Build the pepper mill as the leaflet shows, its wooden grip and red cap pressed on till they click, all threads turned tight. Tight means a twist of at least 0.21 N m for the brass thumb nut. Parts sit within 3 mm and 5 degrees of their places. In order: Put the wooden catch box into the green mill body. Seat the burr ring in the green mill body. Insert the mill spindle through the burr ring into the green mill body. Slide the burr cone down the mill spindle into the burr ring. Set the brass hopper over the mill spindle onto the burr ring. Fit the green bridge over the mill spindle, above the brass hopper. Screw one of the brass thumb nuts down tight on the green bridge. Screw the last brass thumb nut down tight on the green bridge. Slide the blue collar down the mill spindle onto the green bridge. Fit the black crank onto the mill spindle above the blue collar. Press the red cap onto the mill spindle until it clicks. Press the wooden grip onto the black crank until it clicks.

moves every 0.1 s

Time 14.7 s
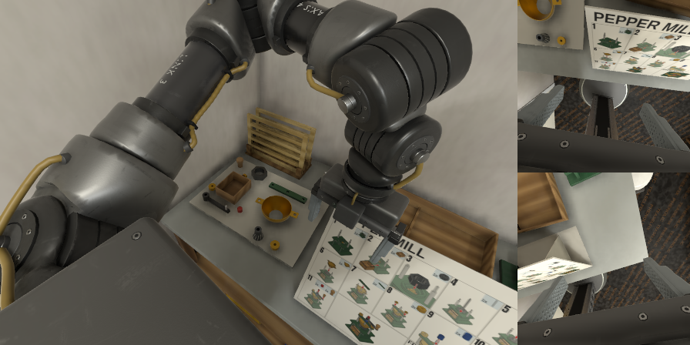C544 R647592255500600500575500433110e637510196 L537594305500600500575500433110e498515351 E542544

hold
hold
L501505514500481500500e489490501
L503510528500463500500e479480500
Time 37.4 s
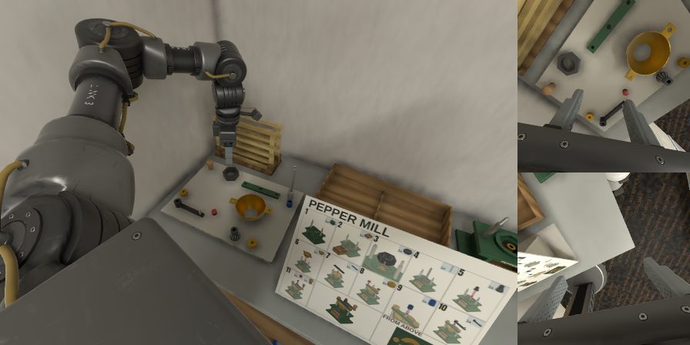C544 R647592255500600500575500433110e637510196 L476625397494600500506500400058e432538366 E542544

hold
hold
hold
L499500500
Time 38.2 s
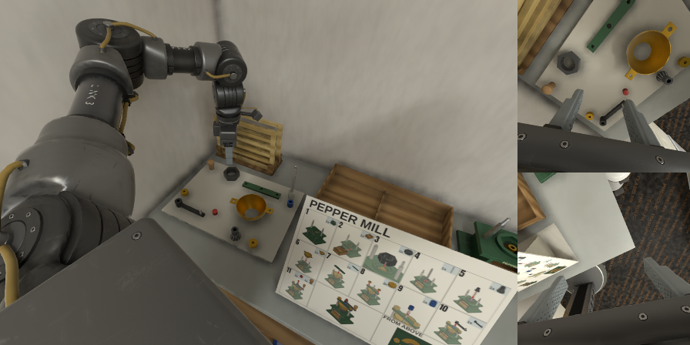C544 R647592255500600500575500433110e637510195 L476625397494600500507500400058e432538366 E542544

L498521514500483499516
L497529519500478499500
L496532522501476498500
L496533523501474498500
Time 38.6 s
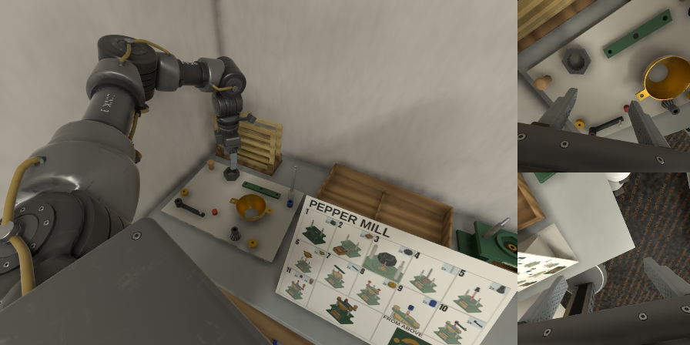C544 R647592255500600500575500433110e637510195 L475638406496600498540500408074e436545368 E542544

L496532522501474498500
L497532522502474499500
L497532522502474499500
L497532523501475499500
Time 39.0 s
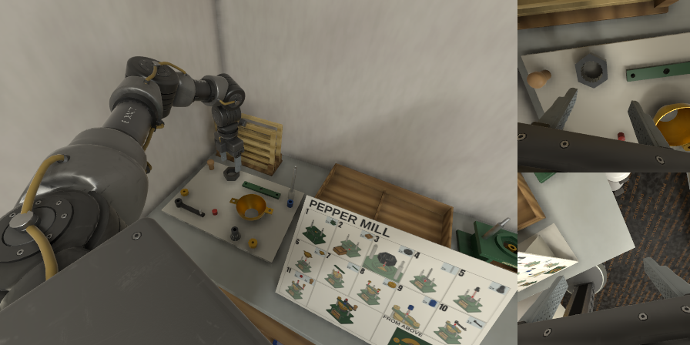C544 R647592255500600500575500433110e637510195 L473652416499600498572500431074e443555370 E542544

L497531522501476499500
L497525518502480499500
L498517512502486499500
L499508506501493500500
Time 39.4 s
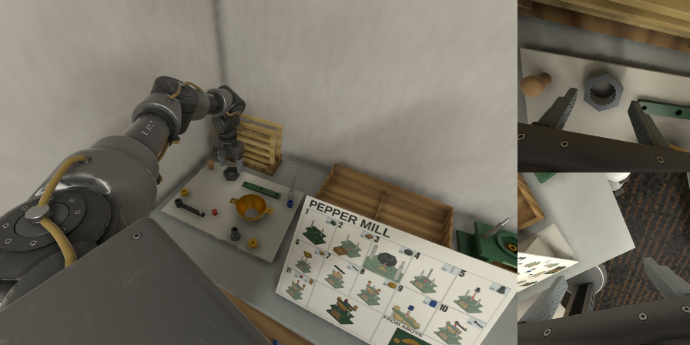C544 R647592255500600500575500433110e637510195 L472662422500600500588500452074e451565370 E542544

hold
hold
hold
L500507499
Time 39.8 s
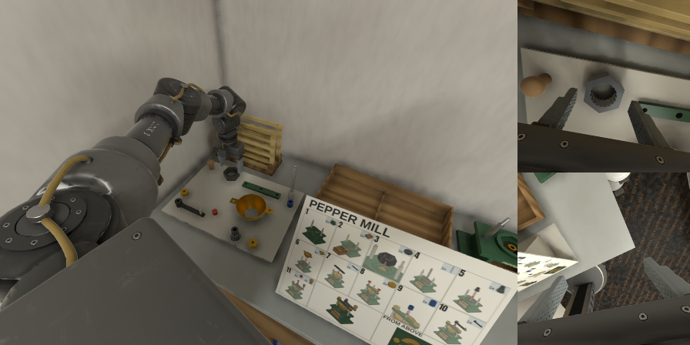C544 R647592255500600500575500433110e637510195 L472662423500600500588500452074e453566370 E542544

L499513499500500499500
L500515499
L500514500
L500510500
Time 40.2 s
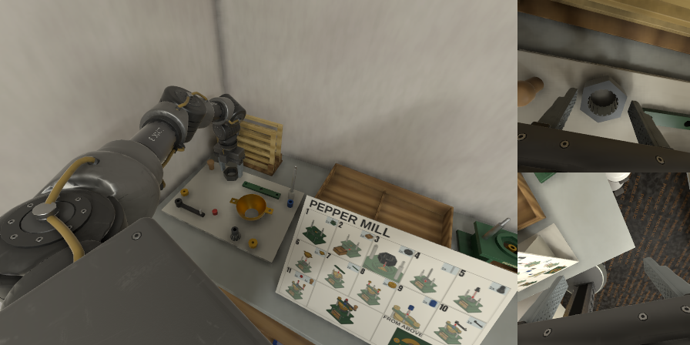C544 R647592255500600500575500433110e637510195 L472669422501600500588499452074e454570369 E542544

L499505500
hold
hold
L500500500501500500460
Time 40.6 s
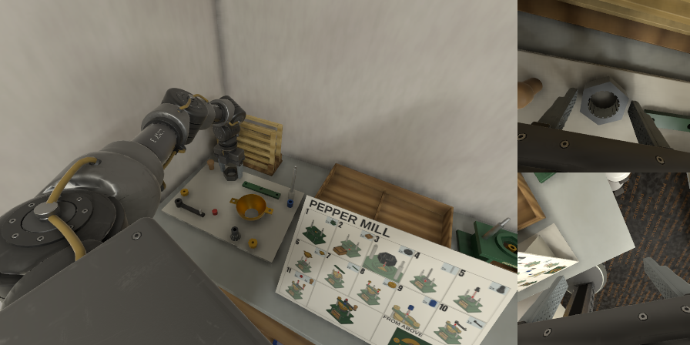C544 R647592255500600500575500433110e637510195 L472669422501600500588500452074e455572369 E542544

L500500500500500500460
L500500500500500500460
L500500500500500500460
L500500500500500500460
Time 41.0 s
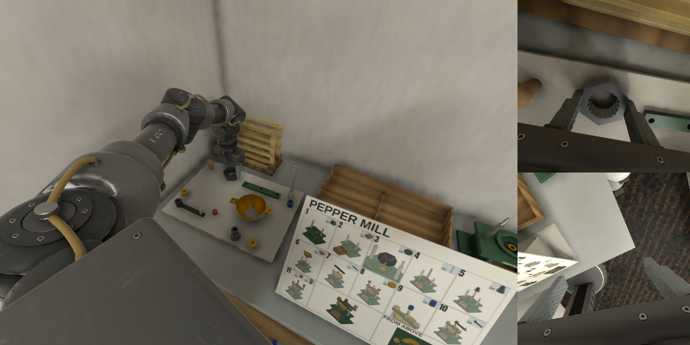C544 R647592255500600500575500433110e637510195 L472669422501600500588499452058e455571369 E542544

L500500500500500500490
L500500500500500500490
L500500500500500500490
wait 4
L499484497500501500500e487482503
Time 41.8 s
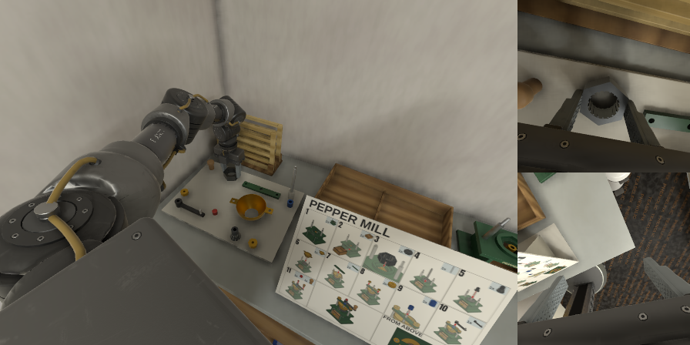C544 R647592255500600500575500433110e637510195 L472669422501600500588499452058e455572369 E542544

L499469493500503500500
L498459485500507500500
L497455478500510500500
L496454476500512500500
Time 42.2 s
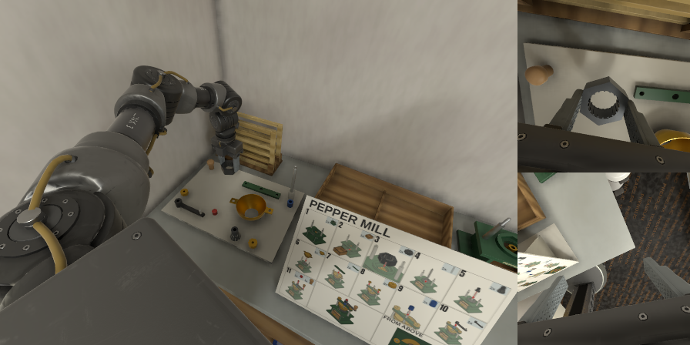C544 R647592255500600500575500433110e637510195 L471654417500600501583500444058e441558369 E542544

L497456476500512500500
L498457476499512500500
L497457476499512500500e475476492
L497458477500512500500e480475492
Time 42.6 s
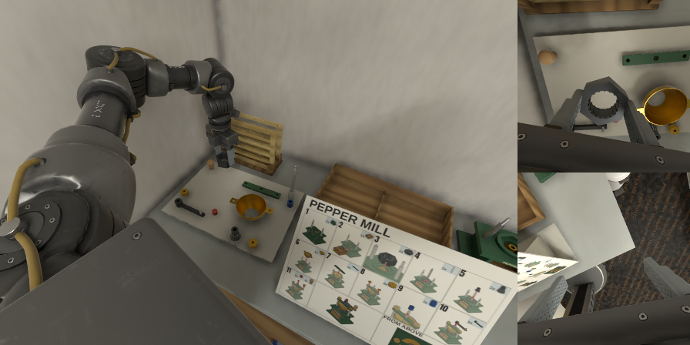C544 R647592255500600500575500433110e637510195 L470635406500600501572500430058e428547366 E542544

L497461478500511500500e483476492
L498469483499508500500e490480494
L499479489499505500500e493484495
L500489494
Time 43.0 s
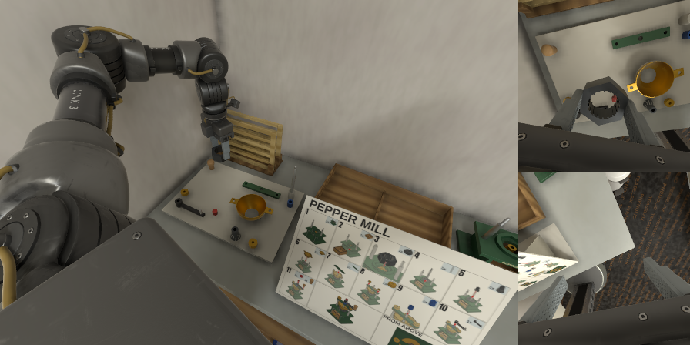C544 R647592255500600500575500433110e637510196 L469623399501600500562500422058e422539364 E542544

L500496498500501500500
hold
hold
hold
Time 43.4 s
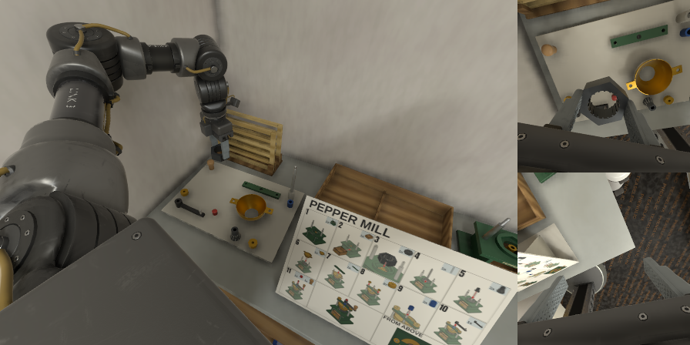C544 R647592255500600500575500433110e637510195 L469622399501600500562500421058e422538363 E542544

B500500497
B500500491
B500500483
B500500475
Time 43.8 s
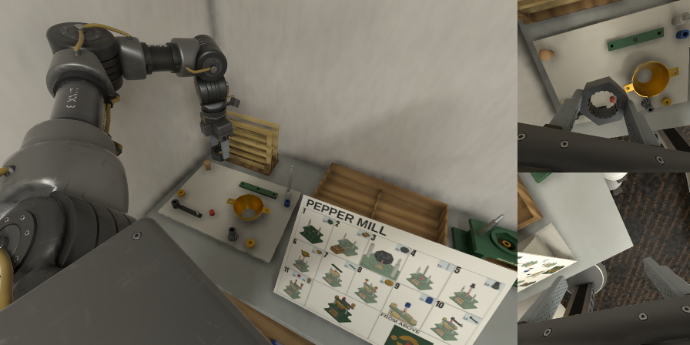C544 R647592255500600500575500433110e637510195 L469622399501600500562500421058e422538363 E542544

R501500498 L502498499 B500500469
B500500463
R501500498 B500500458
B500500452
